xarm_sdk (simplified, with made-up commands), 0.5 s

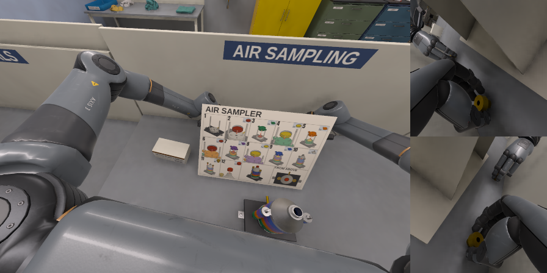R 601 -285 23, 16 0 -99, -2 100 0, 27, tips 17 23 124, 25 67 125, 6 66 125, -13 40 67. L 589 -12 23, 35 -7 -93, 18 98 0, 29, tips 17 -23 123, 26 -70 124, 6 -68 124, -13 -40 66. Base. Camera 121 14 586, 57 12 -81, 20 -98 0
right.set_servo_cartesian([601.2, -284.9, 23.5, 179.9, 9.0, -179.1])
right.set_gripper_position(235)
right.move_thumb(17.1, 23.2, 123.7)
right.move_index(25.3, 66.7, 125.0)
right.move_middle(5.6, 65.8, 125.2)
right.move_ring(-13.1, 40.2, 66.5)
left.set_servo_cartesian([589.4, -12.1, 23.4, -179.7, 21.0, 169.8])
left.set_gripper_position(258)
left.move_thumb(16.6, -23.2, 123.3)
left.move_index(25.6, -69.9, 124.3)
left.move_middle(5.6, -67.9, 124.5)
left.move_ring(-13.1, -40.3, 66.5)
base.move(0.0, 0.0, 0.0)

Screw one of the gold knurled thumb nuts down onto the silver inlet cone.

right.set_servo_cartesian([601.2, -284.9, 23.4, 179.9, 9.0, -179.1])
right.set_gripper_position(48)
right.move_thumb(17.4, 30.5, 122.5)
right.move_index(24.9, 59.5, 123.9)
right.move_middle(5.6, 59.2, 124.1)
right.move_ring(-13.1, 40.2, 66.6)
left.set_gripper_position(144)
left.move_thumb(16.7, -27.4, 123.4)
left.move_index(25.3, -62.4, 124.4)
left.move_middle(5.6, -61.1, 124.1)
left.move_ring(-13.1, -40.4, 66.5)
